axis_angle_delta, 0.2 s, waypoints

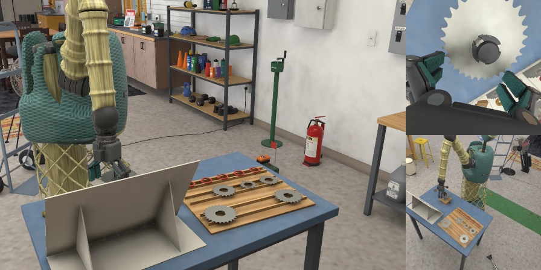R 320 -607 105, 0 -7 -100, 93 -36 2, 112. Base. Camera 772 -1744 716, -11 93 -35, 99 12 1

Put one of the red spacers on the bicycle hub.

position: 0.1 0.1 2.2; rotation: 0.61 -0.77 0.18 0.1
base: 0.0 0.0 0.0
